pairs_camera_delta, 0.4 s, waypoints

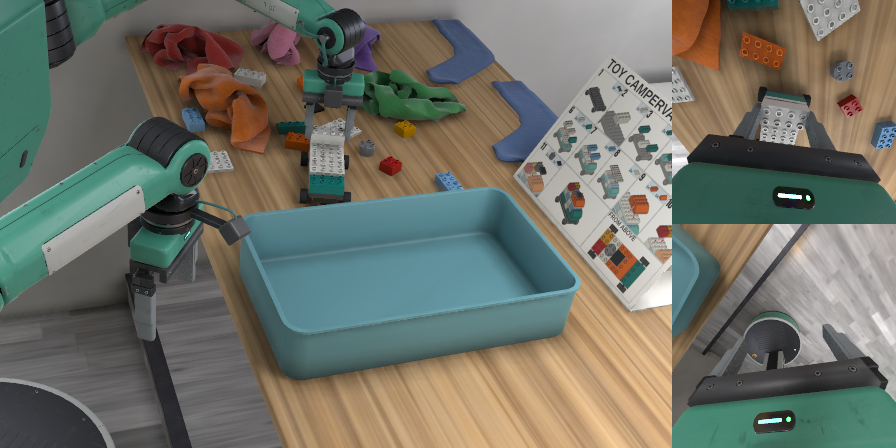R -208 93 1225, -10 81 57, -28 53 -80, 110. L -15 -174 1899, -10 82 56, 99 7 8, 63. Base. Camera 1025, 10 -81 -57

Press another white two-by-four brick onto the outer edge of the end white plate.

R: position x=+0 y=+0 z=+0 | L: position x=-3 y=+1 z=+1 rotation rx=+0.0 ry=+0.0 rz=-0.1 grip=-10 | base forward=+0 left=+0 turn_left=+0.0
